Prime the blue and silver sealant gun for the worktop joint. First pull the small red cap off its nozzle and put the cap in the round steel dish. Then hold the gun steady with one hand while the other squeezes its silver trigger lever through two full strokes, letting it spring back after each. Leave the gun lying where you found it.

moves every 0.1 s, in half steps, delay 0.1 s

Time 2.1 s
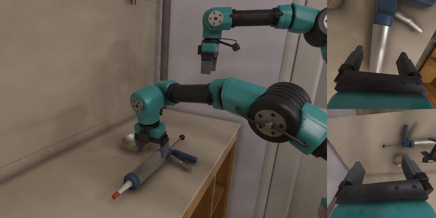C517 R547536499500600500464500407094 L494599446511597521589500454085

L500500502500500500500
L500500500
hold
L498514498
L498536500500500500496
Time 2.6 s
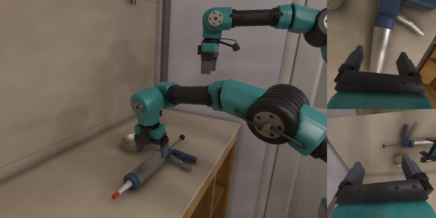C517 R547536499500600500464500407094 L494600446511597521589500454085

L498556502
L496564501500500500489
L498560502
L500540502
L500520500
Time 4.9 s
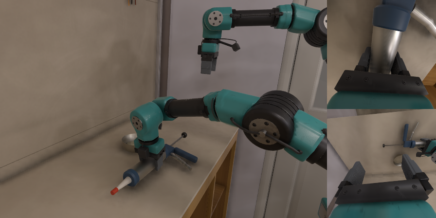C517 R547536499500600500464500407094 L494610445513597520585500447049

L517468475500546500500
R498502498500500500496 L519480475500550500500
R484514491495504503500 L518486473500550498500
R465530481488510508493 L518490473500548498500
R447548471483514513500 L518490473500548498500
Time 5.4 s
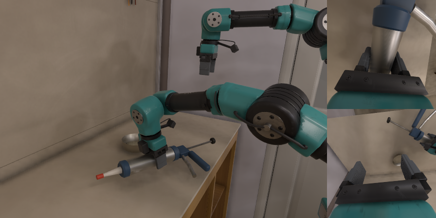C517 R544539497497600496461495408082 L499606438520597513551500414049

R432560464478516516493 L517490475500548500500
R424564460476518518500 L518492473500548500500
R422564460476520520493 L518490473498548498500
R422564460476520520500 L518490473498548498500
R422566460476520520493 L517490475500550500500
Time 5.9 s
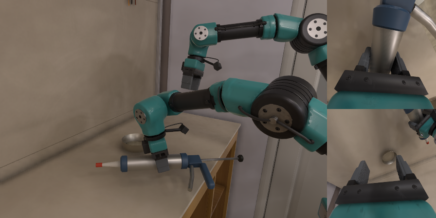C517 R524556486480595477449470419068 L504605431524597502506500400049

R423566458476520520500 L518490473500550500500
R421566459474520519492 L516492473498550498500
R422562460474520519500 L516490473498548498500
R422564462476520520494 L517492475500548500500
R424562460478518520500 L515490475500548500500
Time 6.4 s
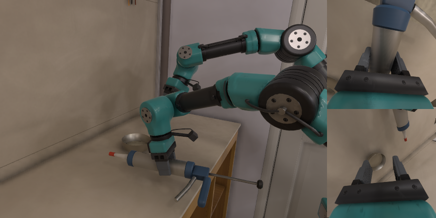C517 R503573475459583462443444440047 L509604424522597491458500409049

R424564460478516518497 L515492475498548500500
R431566459483514513500 L515490475498546500500
R439566461488510510500 L513490476500542500500
R451552468 L509492484500530500500
R466538477 L506492489498520500500
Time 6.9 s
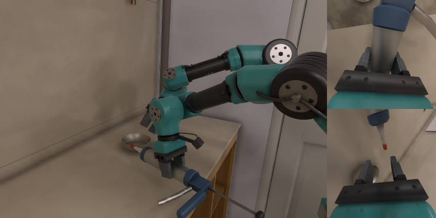C517 R486590465447572456444431454044 L512603418516597483425500434049

R484518489 L503494495498510500500
hold
hold
hold
R492514490500500500497
R484528480500500500495
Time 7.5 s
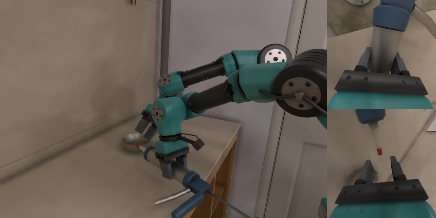C517 R484593463446572456444431454043 L513603417515597482422500437049

R479538473 L500494500
R479538475500500500495
R482532480
R486522487
hold
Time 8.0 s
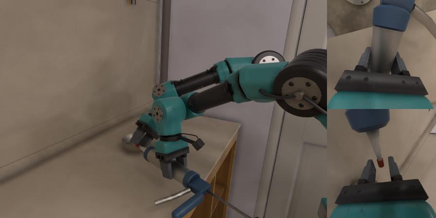C517 R479602457447572456444431454034 L513603417515597482422500437049

hold
R500498500
R500500500500500500466
hold
hold
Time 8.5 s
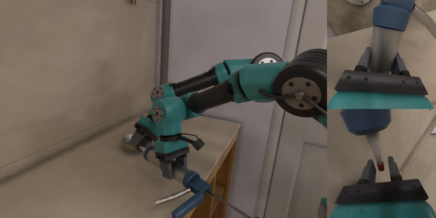C517 R478603457447572456444431454024 L513603417515597482422500437049

R500500500
hold
hold
hold
hold
R489500514
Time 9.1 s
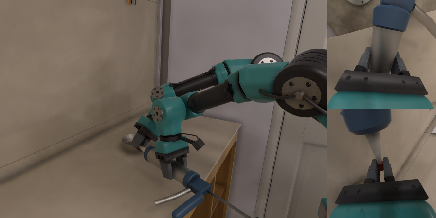C517 R478603457447572456444431454013 L513603417515597482423500437049

R478500526
R475500532 L500496500498502500500
R478500526 L500494500
R487500516500502502500
hold
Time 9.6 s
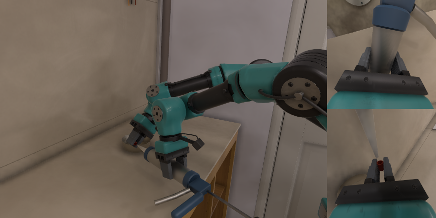C517 R473603463446572456444431455013 L513603417515597481422500437049

hold
R503496513509496498500
R507490526519490496500
R508486538532484494500
R511488547540480492500
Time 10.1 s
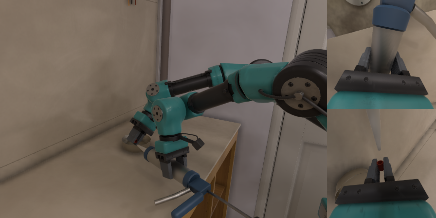C517 R474601468451579463446439442013 L513603417515597481422500437049

R512490553545480491500
R513494556545480491500
R513498558547478489500
R513504558547478489500
R509508555545480491500
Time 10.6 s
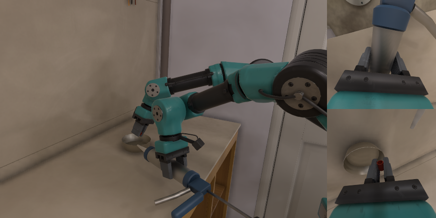C517 R477600483463592490457474413013 L513603417515597481422500437049

R510510553542480492500
R510512543534484493500
R507508528523490497500
R503506513513494498500
R501502504
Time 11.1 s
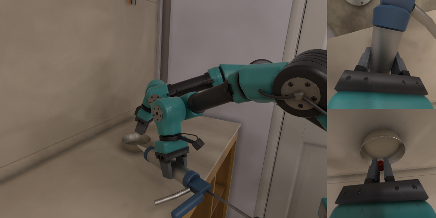C517 R479602493467594510468500405013 L513603417515597481422500437049

hold
hold
R496520497
R493540496
R491554496
R493550496
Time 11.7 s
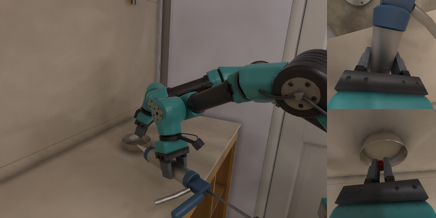C517 R478607492467594511468500405013 L513603417515597481422500437049

R492544498
R494526501
R498514502
R500504502500500500513
hold
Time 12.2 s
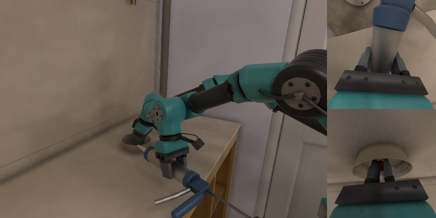C517 R476616492467594511468500405013 L513603417515597481422500437049

hold
hold
hold
hold
R507478497 L497496505500488502500
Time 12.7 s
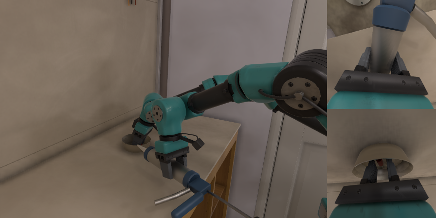C517 R476616492467594511468500405026 L513603417515597481422500437049

R513456495 L494496511498476502500
R522440494 L488496518498466500500
R527440495500500498507 L485500523498458500500
R540442496498502498500 L485500525498452502500
R552454496497504495513 L484500527498450502500
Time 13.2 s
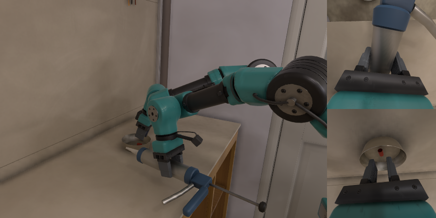C517 R482603491468594511468500405033 L510604421520597485444499417049

R565468501497504493500 L482498527498448500500
R569482504498504491512 L482498527498448500500
R572484507498506491500 L482498527498448502500
R573484505495506493512 L482500527498450502500
R573486505495506493500 L482500527498450500500
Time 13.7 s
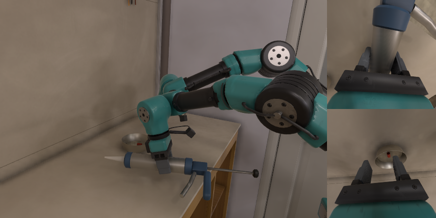C517 R500596492474596510464500407058 L506605429525597496493497400049

R573486503496506491511 L482500529498448500500
R573486503498508491500 L480498529498448500500
R573486503498508491512 L480498527498450500500
R575490495496506491500 L480498527496450501500
R569494483496506491510 L482498527496448501500
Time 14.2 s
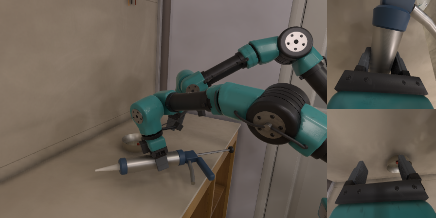C517 R519592493481598508458500409084 L500606436525597507542496409049

R558502467497506493500 L482498527498448500500
R541510449497504493500 L480498527498450500500
R519516438497504495500 L480500527498450500500
R501520433 L483502525498452500500
R491524433500500498500 L488522518500464500500
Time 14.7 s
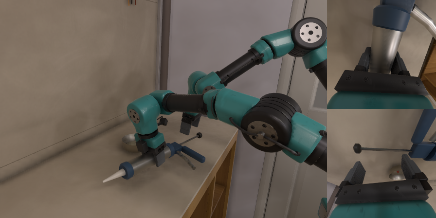C517 R531594481487599507454500411092 L495607444519597516581494441049

R485526434 L492538511500478500500
R481526435 L495538503500490500500
R481524435 L500528500
R485522444 L500510498
R488518457
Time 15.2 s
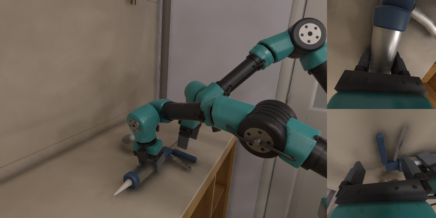C517 R526601463488599507454501411092 L494615446517597518588493454049

R493508476 L500500500
hold
hold
hold
R501520496
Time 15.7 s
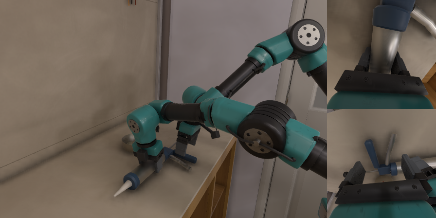C517 R525602459488599507454500411092 L494615446517597518588493454049

R502542492
R502556492
R503558496
R502548498
R500532500
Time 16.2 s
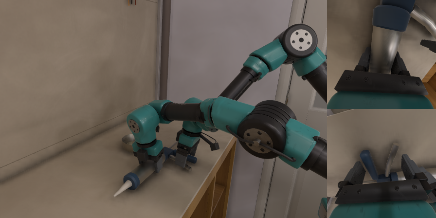C517 R526615457488599507454500411092 L494615446517597518588493454049

R500516500
hold
R500500500
hold
R500500500500500500489
R501500504
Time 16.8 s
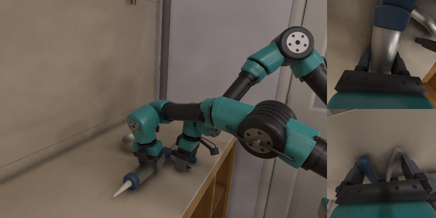C517 R526618457488599507454500411092 L494615446517597518588493454049

R504500509500500500460
R506500511500500500460
R507500514500500500490
R506500511500500500490
R506500511500500500490
